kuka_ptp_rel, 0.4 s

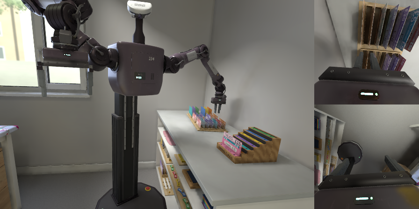R joints 17 135 -8 130 -68 41 127, 318 -382 1135, 0 0 -100, 0 -100 0, 110. L joints 0 116 -81 76 -11 40 51, 113 748 906, 0 0 -100, -58 -81 1, 20. Torso joints 760. Base. Camera 856 -438 1198, -79 58 -19, 58 81 4

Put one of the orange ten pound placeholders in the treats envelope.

R: PTP_REL {A1 -0.14, A2 -0.03, A3 -0.06, A4 -0.15, A5 0.04, A6 -0.05, A7 -0.11}
L: PTP_REL {A1 7.51, A2 -10.72, A3 -15.02, A4 -20.84, A5 8.91, A6 10.08, A7 -0.94}
